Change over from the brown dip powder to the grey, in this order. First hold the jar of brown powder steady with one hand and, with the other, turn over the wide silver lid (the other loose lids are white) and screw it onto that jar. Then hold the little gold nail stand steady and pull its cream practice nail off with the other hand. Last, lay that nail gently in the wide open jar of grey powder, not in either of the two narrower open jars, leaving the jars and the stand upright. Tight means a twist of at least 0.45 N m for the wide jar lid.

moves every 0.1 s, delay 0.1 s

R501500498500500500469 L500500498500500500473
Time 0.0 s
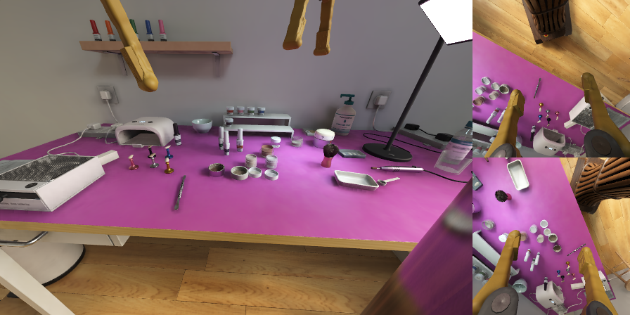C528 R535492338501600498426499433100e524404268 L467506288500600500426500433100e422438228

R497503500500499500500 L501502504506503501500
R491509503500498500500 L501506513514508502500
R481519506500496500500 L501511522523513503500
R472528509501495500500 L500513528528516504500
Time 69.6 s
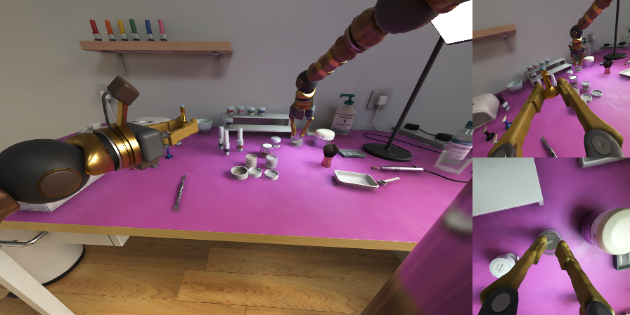C528 R570559416513597522587500450018e576472334 L476526337550500587587500450022e419524218

R495456490500502500500e497484499
R485452482500507502500
R473456473500514503500 L504500497
R461462464500520505500
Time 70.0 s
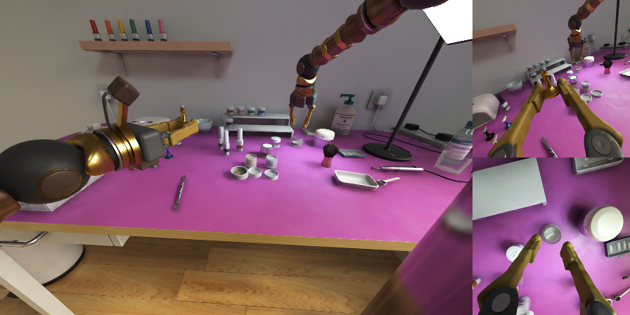C528 R567546414512597522585502447036e581464331 L476526337550500587587500450022e419524218

R454470459499523506500
R451474456499524506500 L504499497
R449477455499525506500
R448477455499525506500e469477500
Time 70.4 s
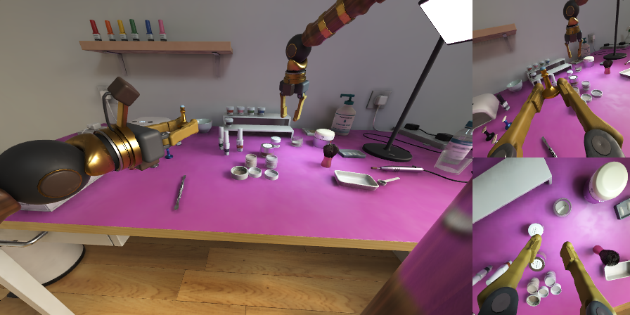C528 R549536400510598519566507425036e581449327 L476526337550500587587500450022e419524218

R448478455498525506500e466480501
R448478455498525506500e463481501
R448479455498525506500e460482501
R447479456498525505500
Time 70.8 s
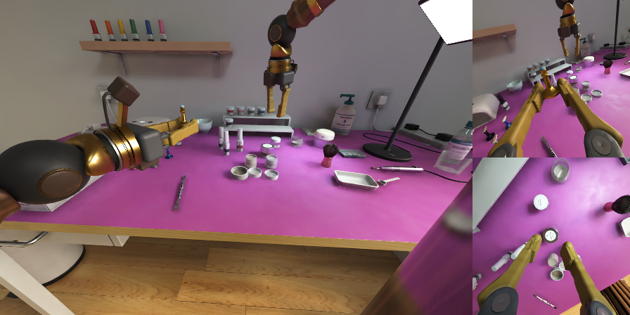C528 R532529386508599515542510410036e575439324 L476526337550500587587500450022e419524218

R447479456497525505500
R447478456497525505500
R447478456497525505500
R448479455497525505500
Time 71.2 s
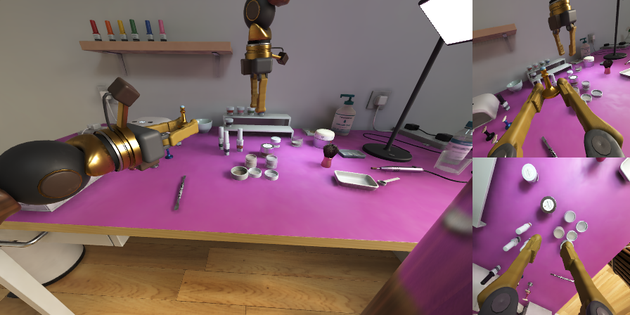C528 R514523373506599510515509401036e565431321 L476526337550500587587500450022e419524218

R448478456498525505500e453491495
R448479456497525504500
R448478456497525504500
R449480456497524503500
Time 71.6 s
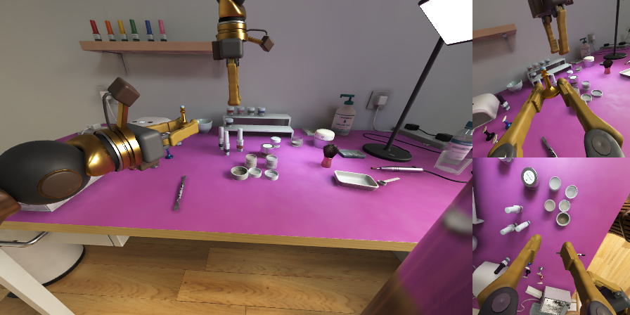C528 R496516359504600506486506401036e554424316 L476526337550500587587500450022e419524218

R451482455497523503500
R457486454497522503500
R464491454497521503500
R472498457497518502500e466504494
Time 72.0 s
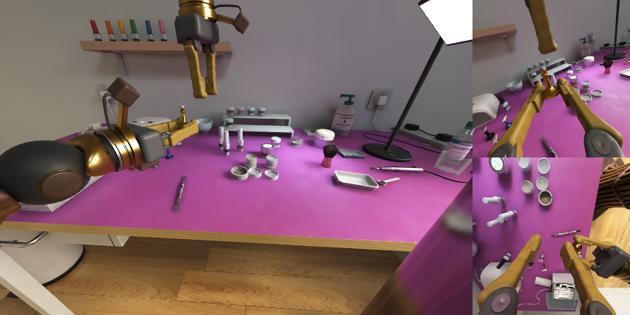C528 R481511344502600502461503408036e543419309 L476526337550500587587500450022e419524218

R478507463498513502500
R485514472499508501500
R492519483
R497519490
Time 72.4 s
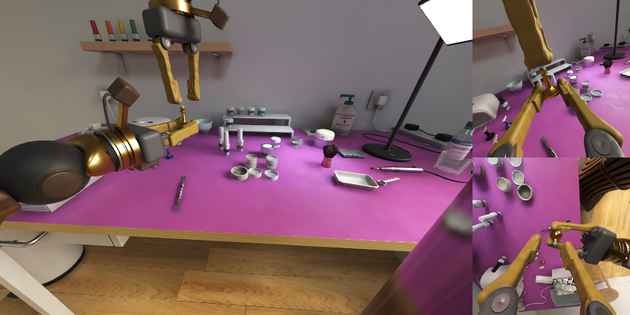C528 R475514335501600500451501413036e538418307 L476526337550500587587500450022e419524218

R500517495
R501511498
hold
hold
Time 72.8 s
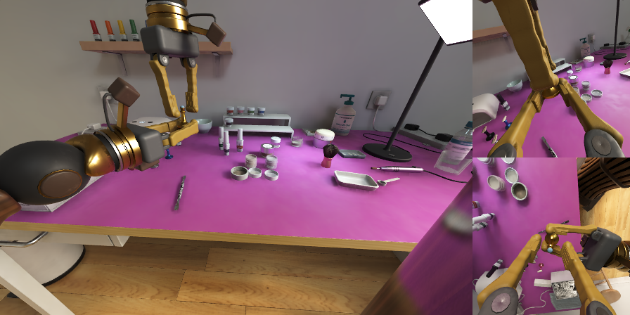C528 R474519334501600500450500413036e535419307 L476526337550500587587500450022e419524218

hold
hold
hold
hold
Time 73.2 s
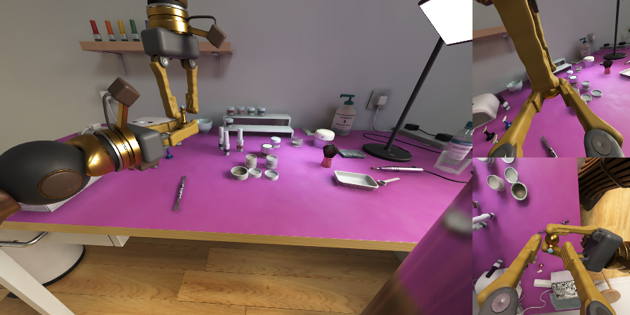C528 R474520334501600500450500413036e535419307 L476526337550500587587500450022e419524218

hold
hold
hold
hold
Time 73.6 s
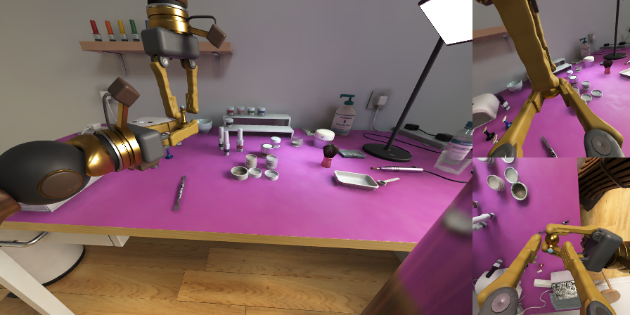C528 R474519334501600500450500413036e535419307 L476526337550500587587500450022e419524218

hold
hold
hold
hold
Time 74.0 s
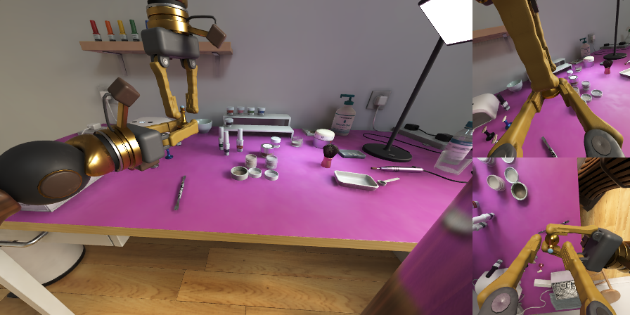C528 R474519334501600500450500413036e535419307 L476526337550500587587500450022e419524218

R501500499500500500471
hold
hold
hold
hold
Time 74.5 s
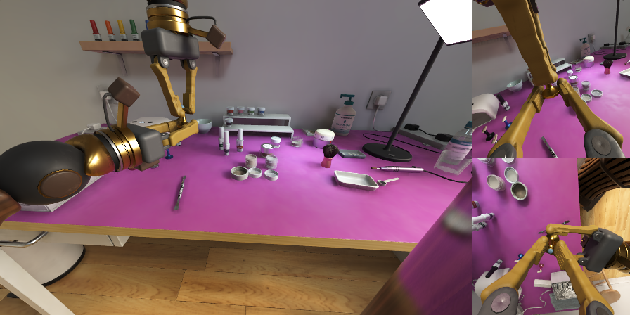C528 R474520334501600500450500413008e534420307 L476526337550500587587500450022e419524218

hold
L504499497500500500533
hold
hold
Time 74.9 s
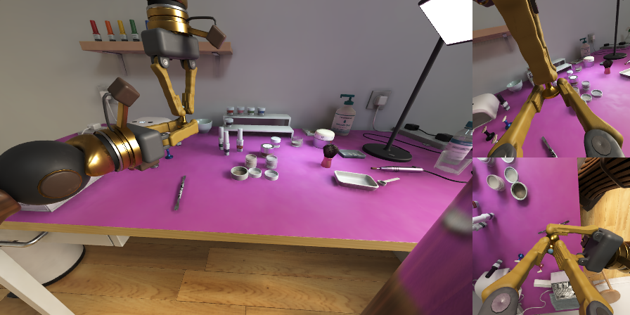C528 R474520334501600500450500413008e534420307 L476526337550500587587500450025e419524218

hold
hold
hold
L502499494
L498499487
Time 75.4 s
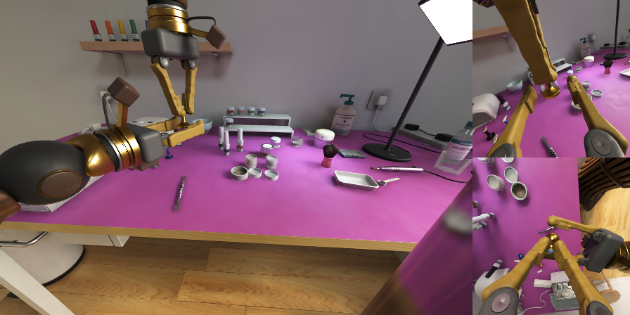C528 R474520334501600500450500413008e534420307 L476526337550500587587500450055e419524218

L494499480
L492500477
R499501500500502500500 L493500478
R494505506500505501500 L496500482
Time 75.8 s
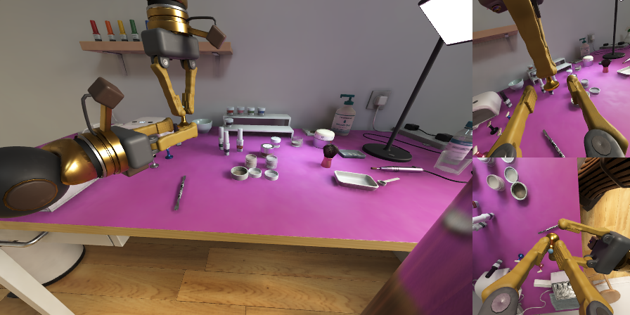C528 R474520334501600500450500413008e535420308 L473526331550500587587500450055e416525214

R486512513500509501500 L498499487
R478519521500514500500
R471525527500518500500
R465530533501521500500
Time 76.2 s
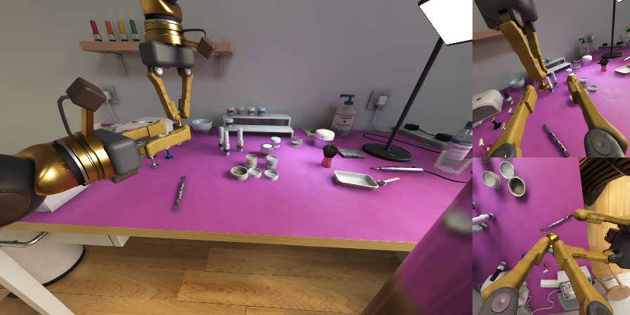C528 R468525340501600499439500421008e527426310 L471526328550500587587500450055e414525209

R462533535501523501500
R461535536501525501500
R464537534501525501500
R470541529501524501500
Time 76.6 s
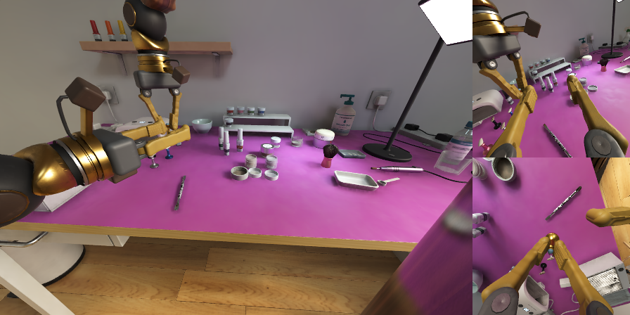C528 R455536353501600499420500440008e513443314 L471526328550500587587500450055e414525209

R479546518500522500500
R489549507500520500500
R498548500500517500500
R502542496501513500500
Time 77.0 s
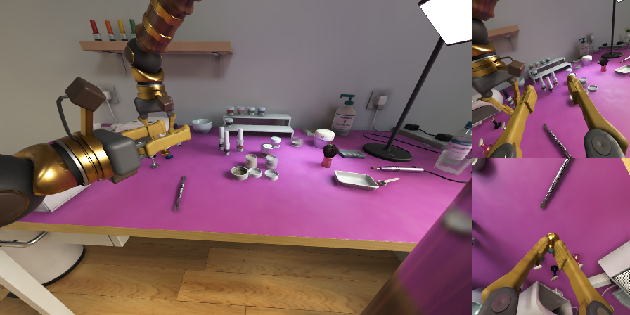C528 R449552358501600498408501460008e505462315 L471526328550500587587500450055e414525209

R504536495501509500500
R505529494
R506524493
R507518493
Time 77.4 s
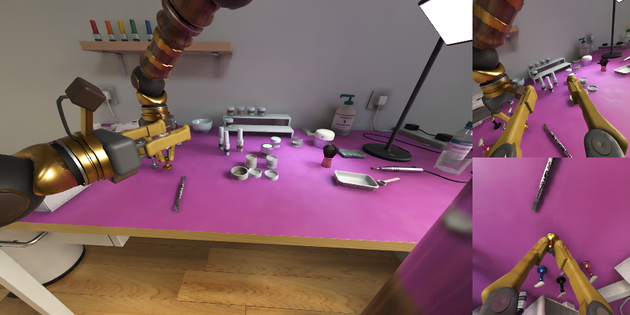C528 R448563358501600499405500468008e503470315 L471526328550500587587500450055e414525209

R508512492
hold
hold
hold
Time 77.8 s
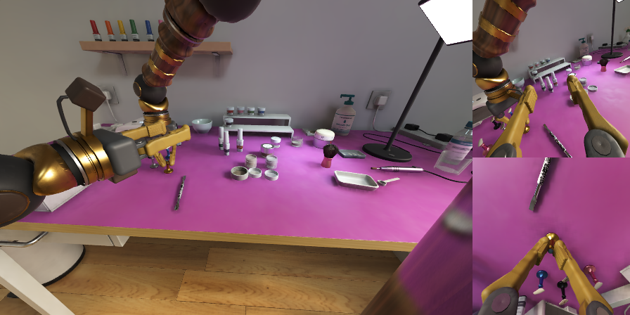C528 R448565359500600500405500468008e503472315 L471526328550500587587500450055e414525209

hold
R508503490499500499516 L500500490499500500515
R508501490 L495500482
R508494490 L492500477
R507483491499499499540 L492499477
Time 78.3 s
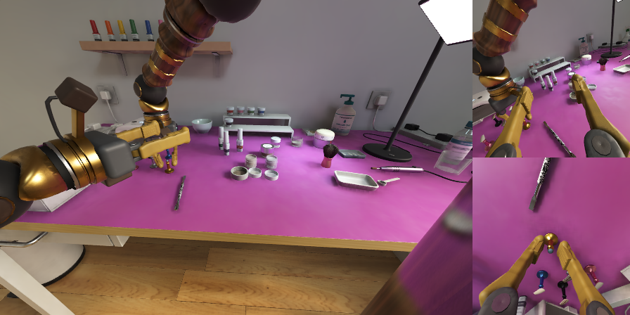C528 R448565359500600500405500469024e503472315 L468526324549501587587500451070e412525205

R507471492499499499540 L495498481
R507462492499499499536 L497498486
R507456492 L500499491
R507454492e501495499 L502499494
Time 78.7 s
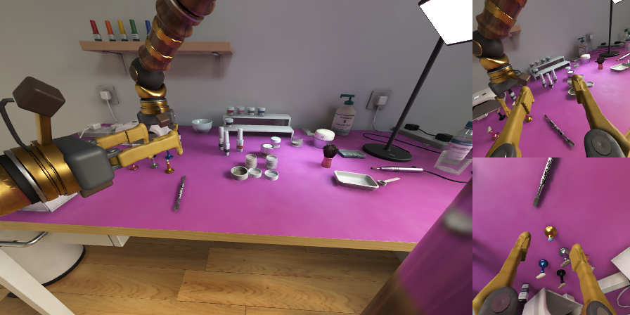C528 R447553359499600500405499469070e504462314 L466526320549501587587500451070e409525201

R507457492e500500500
R507462492
R507467492
R507473492
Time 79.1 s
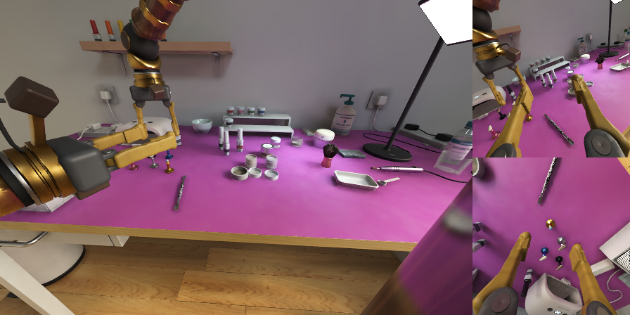C528 R447540360499600500405499468070e507455314 L466526319550500587587500450070e409525201

R506483492
hold
hold
R506502493500500499500
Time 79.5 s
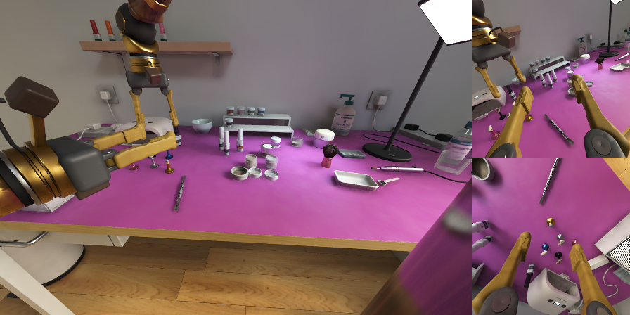C528 R448534359500600500405500468070e508451314 L466526319550500587587500450070e409525201

hold
hold
hold
hold
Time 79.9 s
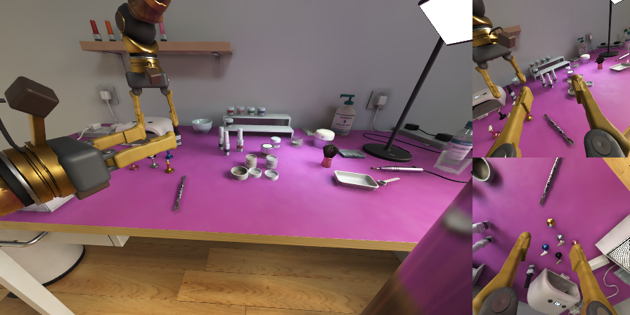C528 R448534359500600500405500469070e508450313 L466526319550500587587500450070e409525201

hold
hold
hold
hold
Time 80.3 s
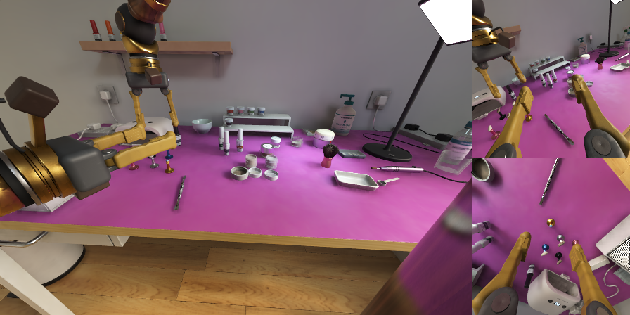C528 R448534359500600500405500469070e508450313 L466526319550500587587500450070e409525201

hold
hold
hold
hold
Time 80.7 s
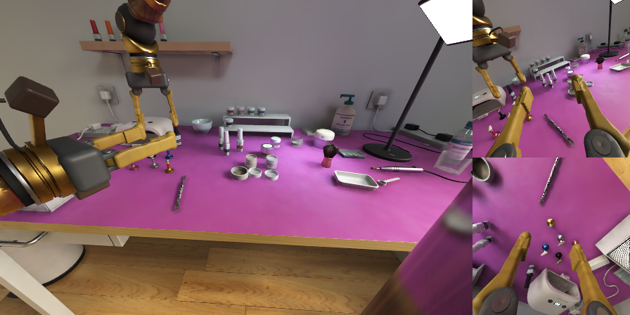C528 R448534359500600500405500469070e508450313 L466526319550500587587500450070e409525201

done
